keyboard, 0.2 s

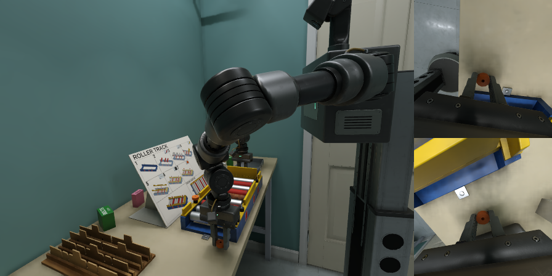R 186 424 1143, 0 100 0, -83 0 56, 27. L 21 426 560, 0 100 0, -88 0 48, 26. Base. Camera 452, -1 18 98, 100 5 0

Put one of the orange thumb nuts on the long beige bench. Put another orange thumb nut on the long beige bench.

R> a1 f10 x5 L> f8 x4
